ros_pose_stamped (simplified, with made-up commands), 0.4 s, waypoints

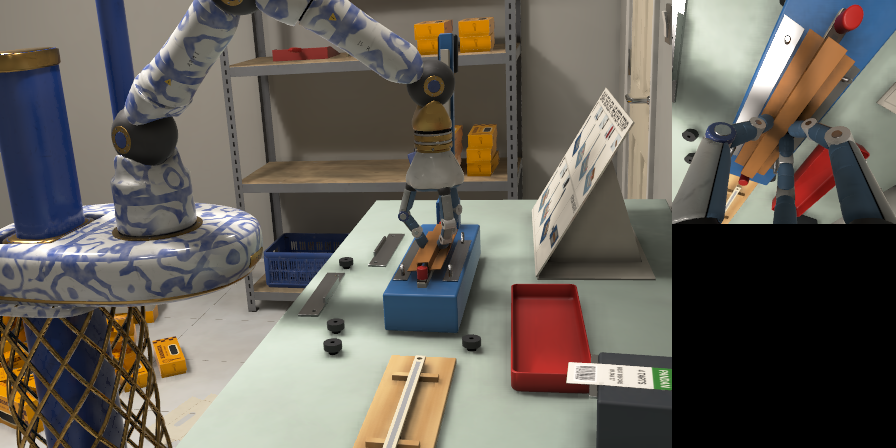R 561 -1 969, 0 0 -100, 100 0 0, 16, tips 0 -22 147, 9 9 144, -9 9 144. Base. Camera 764 -1236 1367, -28 92 -28, 96 27 -7
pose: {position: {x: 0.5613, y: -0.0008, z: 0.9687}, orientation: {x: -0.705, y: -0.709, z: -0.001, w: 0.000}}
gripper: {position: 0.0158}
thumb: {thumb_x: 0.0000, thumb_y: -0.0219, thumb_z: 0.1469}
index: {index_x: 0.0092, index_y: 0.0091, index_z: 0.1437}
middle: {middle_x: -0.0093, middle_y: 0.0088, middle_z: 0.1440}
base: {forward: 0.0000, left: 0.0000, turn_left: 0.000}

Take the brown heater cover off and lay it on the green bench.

pose: {position: {x: 0.5603, y: -0.0014, z: 0.9707}, orientation: {x: -0.705, y: -0.709, z: -0.001, w: 0.001}}
gripper: {position: 0.0009}
thumb: {thumb_x: 0.0000, thumb_y: -0.0116, thumb_z: 0.1428}
index: {index_x: 0.0072, index_y: 0.0031, index_z: 0.1417}
middle: {middle_x: -0.0057, middle_y: 0.0027, middle_z: 0.1413}
base: {forward: 0.0000, left: 0.0002, turn_left: 0.000}
